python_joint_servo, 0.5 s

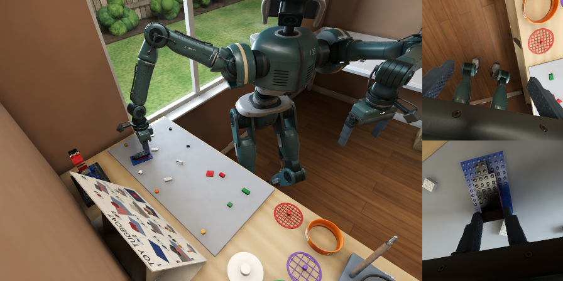R joints 37 125 -110 98 141 -25 12, 30 -649 49, 9 -5 -100, -97 -22 -7, 31. L joints 109 14 -93 80 -72 95 -114, 475 21 310, 0 0 -100, 0 -100 0, 110. Torso joints 369. Base. Camera 851 -540 797, -71 18 -68, 28 96 -4
right.servo_j([0.653, 2.187, -1.914, 1.709, 2.457, -0.431, 0.201])
right.gripper.move(0.031)
left.servo_j([1.908, 0.250, -1.617, 1.402, -1.254, 1.662, -1.982])
left.gripper.move(0.110)
torso.move(0.369)
base.move(0.000, 0.000, 0.000)

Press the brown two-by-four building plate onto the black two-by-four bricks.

right.servo_j([0.661, 2.165, -1.927, 1.694, 2.454, -0.408, 0.205])
right.gripper.move(0.002)
left.servo_j([1.909, 0.248, -1.617, 1.401, -1.254, 1.663, -1.982])
